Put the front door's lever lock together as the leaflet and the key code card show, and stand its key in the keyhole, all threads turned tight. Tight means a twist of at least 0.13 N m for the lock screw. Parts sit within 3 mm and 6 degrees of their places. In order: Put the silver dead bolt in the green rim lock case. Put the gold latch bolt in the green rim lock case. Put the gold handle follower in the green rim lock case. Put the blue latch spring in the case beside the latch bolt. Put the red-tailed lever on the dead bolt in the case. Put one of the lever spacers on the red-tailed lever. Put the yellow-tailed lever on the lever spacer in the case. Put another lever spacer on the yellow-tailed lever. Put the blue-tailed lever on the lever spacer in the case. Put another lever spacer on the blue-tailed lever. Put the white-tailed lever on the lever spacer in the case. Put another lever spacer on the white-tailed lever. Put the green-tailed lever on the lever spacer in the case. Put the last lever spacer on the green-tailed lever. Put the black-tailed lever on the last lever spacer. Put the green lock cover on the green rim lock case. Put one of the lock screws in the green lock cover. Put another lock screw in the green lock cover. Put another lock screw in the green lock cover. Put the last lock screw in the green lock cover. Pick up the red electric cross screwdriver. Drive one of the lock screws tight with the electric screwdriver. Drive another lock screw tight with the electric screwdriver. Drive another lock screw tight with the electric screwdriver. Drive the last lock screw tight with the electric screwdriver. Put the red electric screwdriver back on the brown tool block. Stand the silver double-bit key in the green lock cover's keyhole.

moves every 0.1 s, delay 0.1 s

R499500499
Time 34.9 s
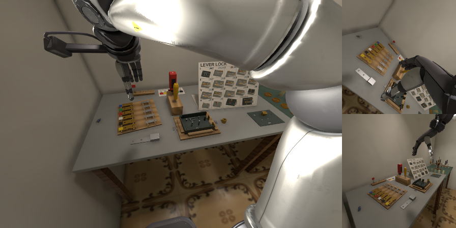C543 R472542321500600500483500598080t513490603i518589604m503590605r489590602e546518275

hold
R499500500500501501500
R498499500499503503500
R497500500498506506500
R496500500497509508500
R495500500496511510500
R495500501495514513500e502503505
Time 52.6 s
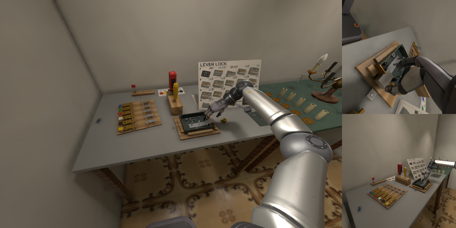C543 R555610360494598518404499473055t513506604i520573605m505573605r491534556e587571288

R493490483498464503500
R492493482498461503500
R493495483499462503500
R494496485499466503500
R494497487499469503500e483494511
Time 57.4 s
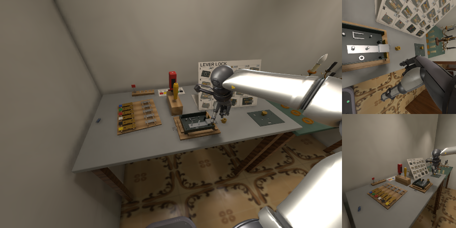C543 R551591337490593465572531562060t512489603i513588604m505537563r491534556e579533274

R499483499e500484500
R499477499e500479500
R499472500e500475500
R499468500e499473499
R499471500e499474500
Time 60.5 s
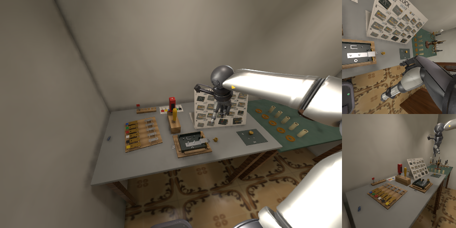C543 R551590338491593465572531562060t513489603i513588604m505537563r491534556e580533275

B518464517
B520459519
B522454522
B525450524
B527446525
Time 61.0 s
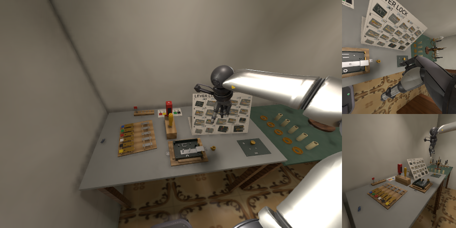C543 R551591337490593465572531562060t513489603i513588604m505537563r491534556e579533274

B528443527
B530440528
B531438529
B532436530
B532436531
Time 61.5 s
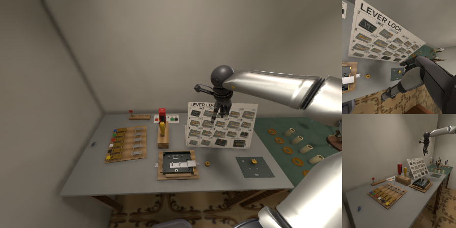C543 R551591337490593465572531562060t513489603i513588604m505537563r491534556e579533274

B532436530
B532436530
R498499499 B532437530
B531439529
B529442527
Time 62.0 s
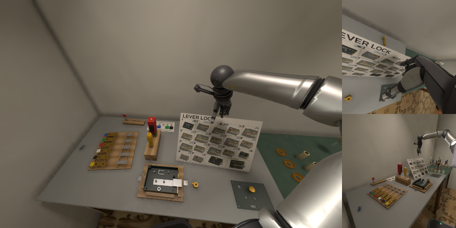C543 R551591337490593465572531562060t513489603i513588604m505537563r491534556e581533277

B527445526
B526448525
B524452523
B521457520
B518462518
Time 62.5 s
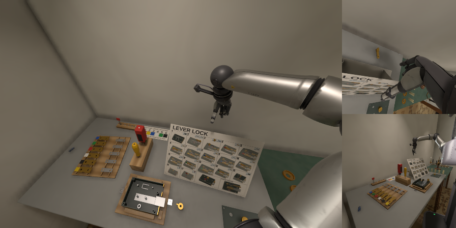C543 R551591337490593465572531562060t513489603i513588604m505537563r491534556e580533276

B516467515
B513472513
B510479510
B507485507
B504492504
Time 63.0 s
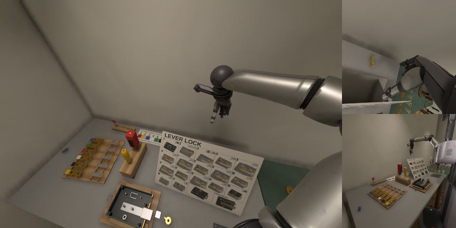C543 R551591337490593465572531562060t513489603i513588604m505537563r491534556e579533274

hold
hold
hold
hold
hold
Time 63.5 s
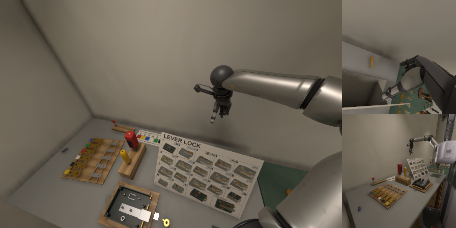C543 R551591337490593465572531562060t513489603i513588604m505537563r491534556e579533274

hold
hold
hold
Rt500506501i500493501
Rt500512501i500488501
Ri500488501
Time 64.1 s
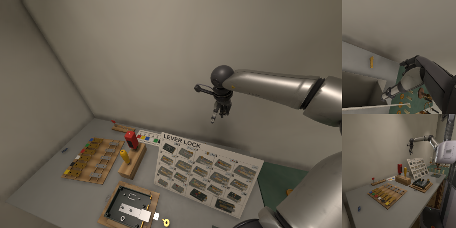C543 R551591337490593465572531562060t513490603i513588604m505537563r491534556e579533274

Rt500512500i500492499
Rt500512500i500493499
Rt500514500i500490499
Rt500513500i500488500
Rt500506500i500494500m500500499
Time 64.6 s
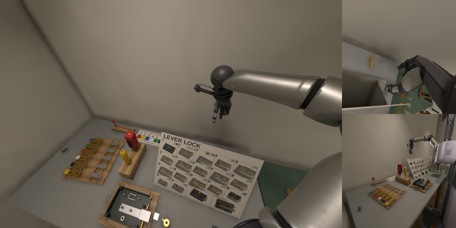C543 R551591337490593465572531562034t513507604i513571605m505537563r491534556e579533274

Rt500498500i500499500
Rt500502500i500497500
Rt501505499i501493499
Rt501521495i502479495m500500498r500500498
Rt500501500i500499500m500500501r501500500
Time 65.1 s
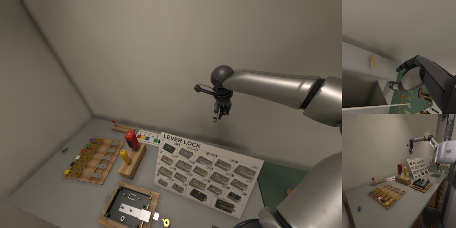C543 R551591337490593465572531562017t513518604i513559605m505537562r491534556e579533274

Rt499497501m500500501r500500501
Rr500500501
hold
Rt500499500
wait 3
R499499500
R495500504503499498500
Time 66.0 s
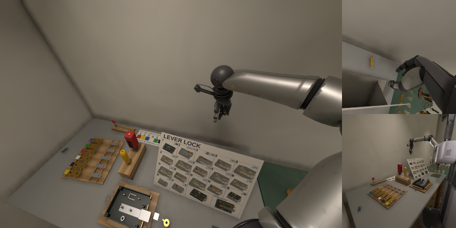C543 R551591337490593465572531562017t512519604i513560605m505537562r492534556e579533274

R488501512510496496500e495500505
R475501523518492493500e491500510
R459501532526486492500e487501515
R440499537532481494500e482501519
R419497535536474498500e479502522
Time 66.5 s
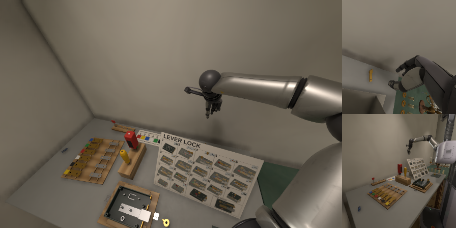C543 R544591345499598482568514572017t512519604i513560605m505537562r492534556e575533277

R401495526536468504500e477504523
R389494512533464510500e477506523
R387493495528463514500e479508521
R396493482521465516500e482509518
R415494475515470514500e486508514
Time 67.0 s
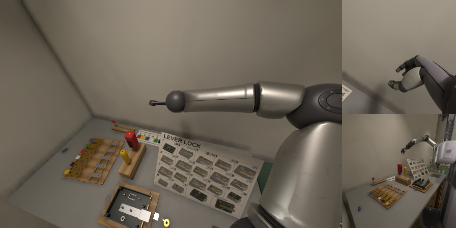C543 R504590356490595530530474592017t512519604i513560605m505537562r492534556e566534286

R441495477509478511500
R468497485505487507500
R487498493
hold
hold
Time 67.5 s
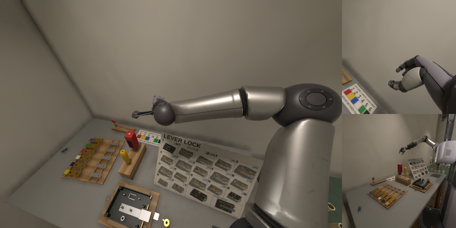C543 R479588349466587537506463593017t512519604i513560605m505537562r492534556e561536290

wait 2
R500498502501501501500
R501496506503501504500
R503493511505501508500e505501499
R505490515507501511500e507501498
R506488518509500514500e509500496
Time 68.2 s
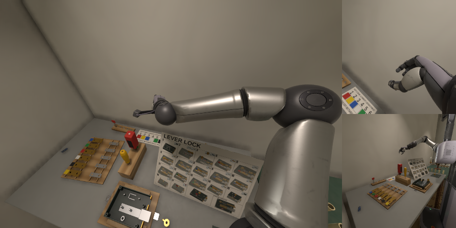C543 R479587351463584539509461592017t512519604i513560605m505537562r492534556e563537291

R508487518510499516500e511503496
R509487518511497518500e513504496
R511488516510495519500e515505495
R512491513508493518500e516506495
R514496508505490517500e518507494
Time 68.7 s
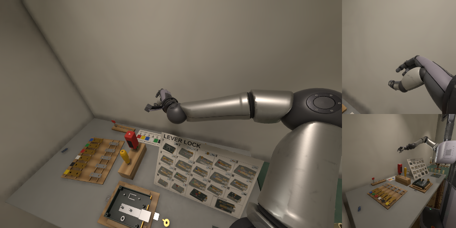C543 R482581360443566549517451586017t512519604i513560605m505537562r492534556e567538289

R515502503503488516500e518507493
R516509499499487514500e518508493
R518517495495486511500e518508492
R520524491492486508500e518509492
R522531488489487505500e518509491
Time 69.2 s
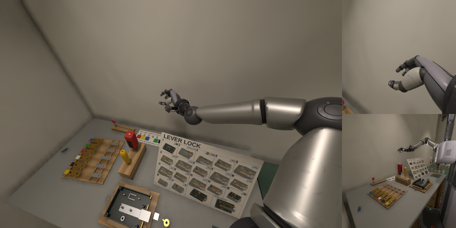C543 R489582361422549539514453587017t512519604i513560605m505537562r492534556e575541286

R524536486486489502500e517509491
R525540486484491499500e516509491
R527542485483493497500e515509492
R527541485483495496500e514509492
R527539486484498496500e513508492
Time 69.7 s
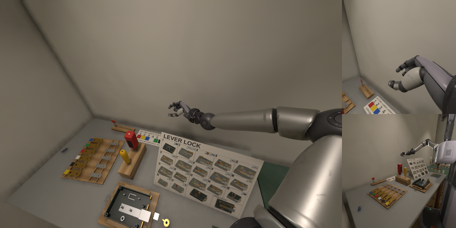C543 R499598355416552515500472596017t512519604i513560605m505537562r492534556e582545282

R525536488486499495500e510507493
R522531489488500495500e508507495
R518525491490501495500e507505495
R514519493492501496500e505504497
R509512495
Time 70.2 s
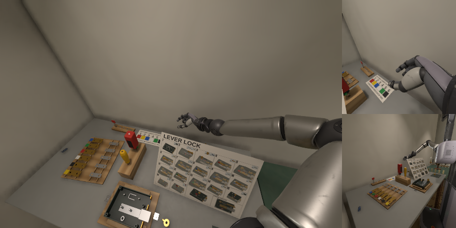C543 R511613350419559502498493600017t512519604i513560605m505537562r492534556e586548279

R504506497
R501502499499501500500
R499500499
hold
hold
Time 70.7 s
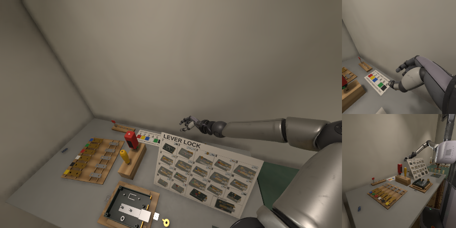C543 R513617349420560501499498600017t512519604i513560605m505537562r492534556e587549279

hold
R502505501500499498500
R512520504500499493500e493500508
R529543509500498485500e482497518
R547564510500496475500e470493527
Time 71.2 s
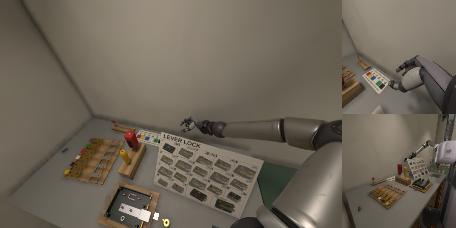C543 R516621350423564500498498600017t512519604i513560605m505537562r492534556e587549280

R562576508500490468500e460497535
R571576502499484463500e453502539
R572567497497479463500e450508538
R563551494495477466500
R548534494495479473500
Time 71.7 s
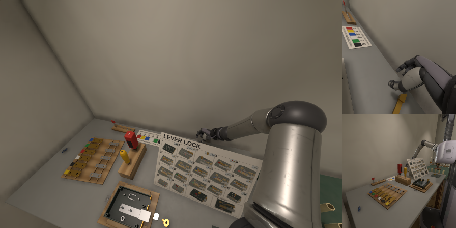C543 R545653351463592487478505597017t512519604i513560605m505537562r492534556e570549294

R530518495496485482500
R515507497498492491500
R505501499499497496500
hold
R499499499
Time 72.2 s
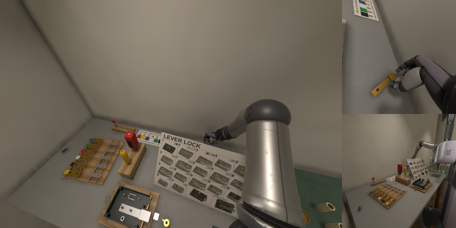C543 R557660349486597478463516592017t512519604i513560605m505537562r492534556e560552301

hold
R499499500
R498502503
R497505506
R497509505500501500500
R498512503
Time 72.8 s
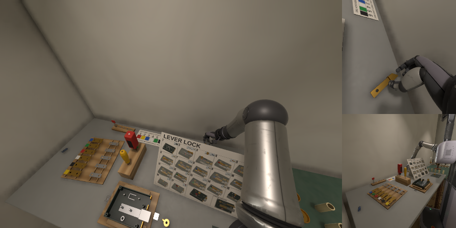C543 R556661350486597478464516592017t512519604i513560605m505537562r492534556e559553301

R499514500
R500515499
R499513499
R499509499
R499505499
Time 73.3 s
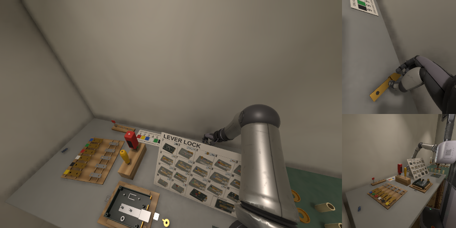C543 R556667351486597478464516592017t512519604i513560605m505537562r492534556e559559303

hold
hold
hold
Rt500504500i499497500
Rt500505500i499496500
Ri500496500
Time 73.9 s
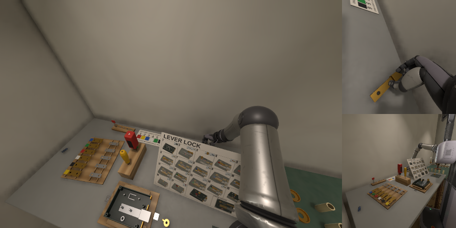C543 R556669351486597478464516592015t512520604i513559605m505537562r492534556e559560303

Rt500505500i500495500
Rt500504500i500497500
Rt500504500i500501500
Rt500505500i500501500
Rt500506500
Rt500506500
R499500500t500507499
Rt500505499i500498500
Rt500508497i501493498r500500499
Rt501512496i502488497m500500497r500500497
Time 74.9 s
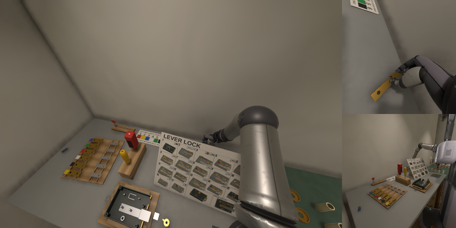C543 R556668351486597478464516592008t513526605i512557606m505537562r492534556e559560304

Rt501515495i502485496
Ri502487496
R500499500m500500497r500500498
R500497500r500500498
R500493500m500500497r500500498
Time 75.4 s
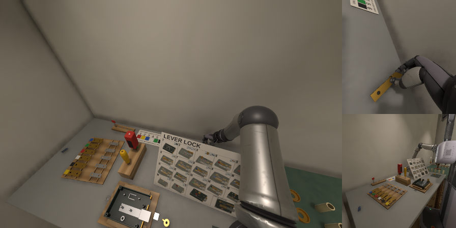C543 R556668351486597478464516592006t513527605i513555605m505537558r492534552e559560303

R499490499
R499491498t502515495m500500497r500500498
R499494498
hold
R499498500m500501498r500501498
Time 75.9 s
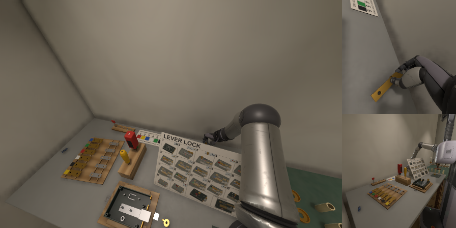C543 R556666351486597478464516592005t512528605i513555605m505537555r492534549e559558303

hold
hold
R498498499501500500500
R494495500502501501500t503514495r500501499e509497496
R489490502505501501500e516493492
